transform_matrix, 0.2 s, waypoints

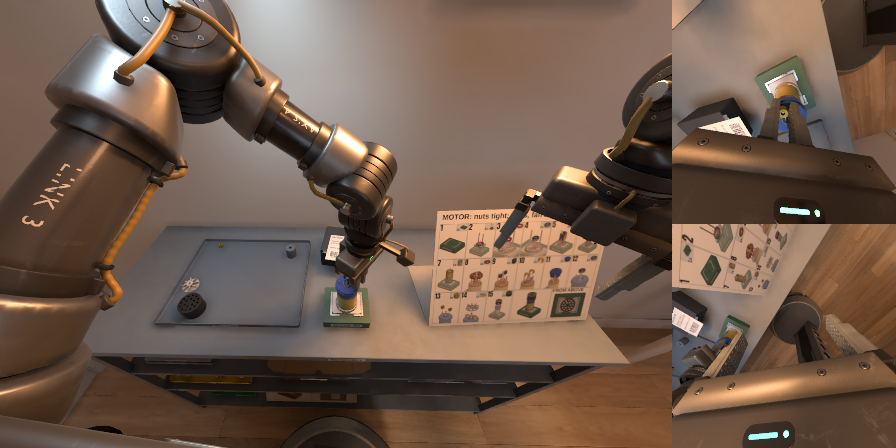R 359 -268 339, 0 0 -100, -64 -77 0, 110. L 429 -11 144, 0 0 -100, -83 55 0, 13. Base. Camera 133 8 590, 73 8 -67, 11 -99 0
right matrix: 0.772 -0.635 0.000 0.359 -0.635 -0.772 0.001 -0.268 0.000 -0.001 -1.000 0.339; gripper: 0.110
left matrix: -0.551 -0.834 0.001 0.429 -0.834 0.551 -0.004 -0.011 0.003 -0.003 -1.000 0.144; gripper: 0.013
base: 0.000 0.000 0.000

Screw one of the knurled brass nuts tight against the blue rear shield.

right matrix: 0.773 -0.635 0.000 0.359 -0.635 -0.773 0.000 -0.267 0.000 -0.001 -1.000 0.340
left matrix: -0.694 -0.720 0.000 0.428 -0.720 0.694 0.005 -0.010 -0.004 0.004 -1.000 0.144; gripper: 0.000
